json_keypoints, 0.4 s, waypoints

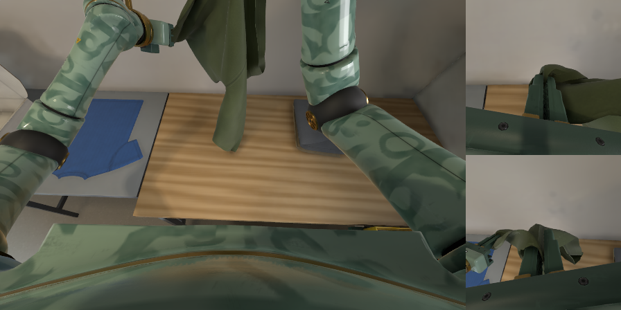R 565 -17 1363, 81 21 -54, 25 -97 0, 5. L 658 200 1173, 83 -21 -52, -24 -97 0, 4. Base. Camera 103 2 1455, 49 1 -87, 2 -100 0
{"right": {"points": [467.3, -42.5, 1428.1, 561.9, -5.0, 1363.3, 568.2, -29.0, 1363.3]}, "left": {"points": [558.0, 225.1, 1235.1, 654.7, 188.8, 1172.9, 660.5, 211.6, 1173.0]}, "base": [0.0, 0.0, 0.000]}

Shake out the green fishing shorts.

{"right": {"points": [464.9, -41.4, 1444.0, 560.6, -4.7, 1380.2, 566.9, -30.5, 1380.3]}, "left": {"points": [558.8, 230.7, 1224.9, 654.6, 194.8, 1161.4, 659.8, 214.2, 1161.5]}}
